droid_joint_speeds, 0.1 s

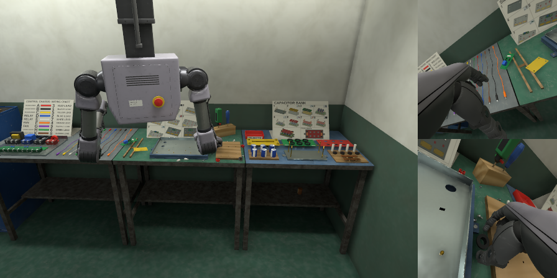R joints -1 9 82 -21 -51 50, 464 -397 796, 4 -2 -100, 78 -63 4, 26, tips 14 18 124, 23 74 125, 5 44 74, -11 40 66, -27 37 60. L joints 2 12 125 9 -90 7, 460 309 1008, 0 0 -100, -100 0 0, 96, tips 15 12 123, 26 -105 124, 5 -106 125, -16 -106 122, -40 -102 103. Torso joints 553. Base. Camera -1136 -51 1599, 90 -18 -40, -20 -98 -1

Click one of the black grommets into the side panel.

[0.00, 0.00, 0.00, 0.00, 0.00, 0.00, 0.90, 0.006, 0.039, -0.003, 0.003, -0.037, 0.002, 0.000, 0.000, 0.000, 0.000, 0.000, 0.000, 0.000, 0.000, 0.000, 0.00, 0.00, 0.00, 0.00, 0.00, 0.00, 0.00, 0.000, 0.000, 0.000, 0.000, 0.000, 0.000, 0.000, 0.000, 0.000, 0.000, 0.000, 0.000, 0.000, 0.000, 0.000, 0.000, 0.000, 0.000, 0.00]
